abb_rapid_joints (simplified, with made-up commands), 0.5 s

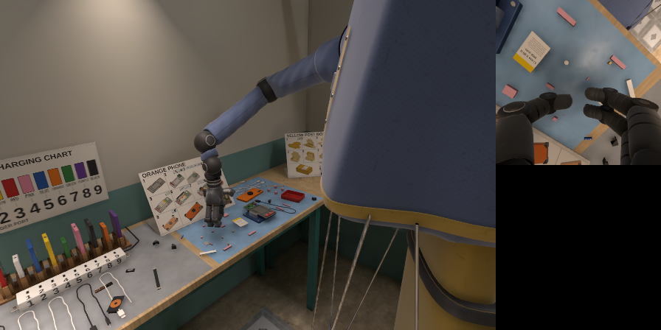R joints 73 47 -106 109 -67 -20 54, 612 -261 66, 0 0 -100, -9 100 0, 18, tips 0 -21 159, 15 19 160, -15 19 160. Torso joints 918. Base. Camera 155 648 676, 30 -89 -33, -95 -30 -5
MoveAbsJ [72.8,47.1,-105.5,109.3,-66.6,-20.2,54.4], v10, fine, tool0;
g_MoveTo 17.7;
Set_thumb [0.0,-21.0,159.0];
Set_index [15.2,19.2,160.4];
Set_middle [-15.2,19.2,159.9];
Set_torso [918.4];
Set_base [0.0,0.0,0.0];

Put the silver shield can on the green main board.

MoveAbsJ [69.3,39.8,-101.6,103.8,-69.1,-21.5,94.3], v150, fine, tool0;
g_MoveTo 17.6;
Set_thumb [0.0,-21.1,159.1];
Set_index [15.2,18.8,160.3];
Set_middle [-15.2,19.3,160.6];
